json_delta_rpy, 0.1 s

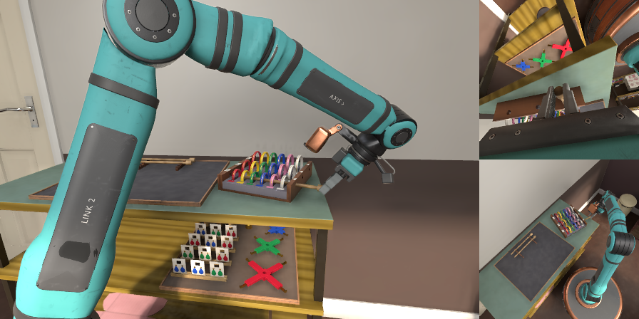R 297 -614 39, 36 50 -79, -81 58 0, 15. Camera -340 -292 314, 95 -13 -27, -14 -99 -3

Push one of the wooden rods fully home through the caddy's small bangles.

{"arm": {"position": {"x": 4.0, "y": 5.5, "z": 0.0}, "rotation": {"roll": -0.1, "pitch": 0.1, "yaw": 0.0}, "grip": 0.00}}
